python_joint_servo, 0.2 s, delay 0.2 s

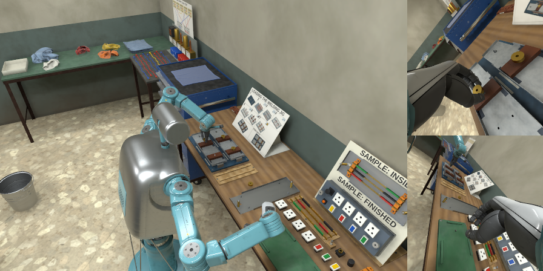R joints 101 106 -74 105 137 -73 -58, 391 -437 192, 15 21 -97, 55 79 26, 22, tips 15 29 124, 22 65 125, 4 65 125. L joints 131 53 -125 124 79 -103 150, 449 342 76, -1 0 -100, -9 -100 0, 18, tips 16 -30 124, 24 -62 125, 6 -64 125. Torso joints 202. Base. Camera -128 -1109 1198, 30 76 -57, 92 -39 -4
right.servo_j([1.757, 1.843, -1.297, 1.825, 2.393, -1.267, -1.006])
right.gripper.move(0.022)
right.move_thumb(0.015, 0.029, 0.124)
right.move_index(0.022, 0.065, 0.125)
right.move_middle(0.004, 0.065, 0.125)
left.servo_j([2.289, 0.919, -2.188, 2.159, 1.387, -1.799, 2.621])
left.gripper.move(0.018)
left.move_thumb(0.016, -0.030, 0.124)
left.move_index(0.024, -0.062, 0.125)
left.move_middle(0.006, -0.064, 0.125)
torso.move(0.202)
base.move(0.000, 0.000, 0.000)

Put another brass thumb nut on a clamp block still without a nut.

right.move_index(0.022, 0.066, 0.125)
left.servo_j([2.268, 0.906, -2.194, 2.155, 1.369, -1.791, 2.639])
left.gripper.move(0.003)
left.move_thumb(0.017, -0.055, 0.115)
left.move_index(0.022, -0.049, 0.120)
left.move_middle(0.006, -0.051, 0.120)
